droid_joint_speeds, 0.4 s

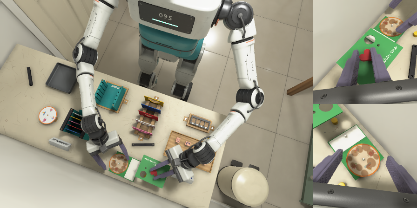R joints 59 12 -52 59 -126 61 -10, 687 -38 856, 43 39 -81, 67 -74 0, 100. L joints 52 34 -48 76 -108 54 -23, 670 147 901, 51 -52 -68, -72 -69 0, 26. Torso joints 371. Base. Camera 614 129 1789, -26 -9 -96, -33 94 0

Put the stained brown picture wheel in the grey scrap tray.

[-0.02, -0.11, -0.01, -0.23, 0.00, -0.17, -0.09, 0.22, 0.00, 0.00, 0.00, 0.00, 0.00, 0.00, 0.00, 0.87, 0.000, 0.000, 0.000, 0.000]
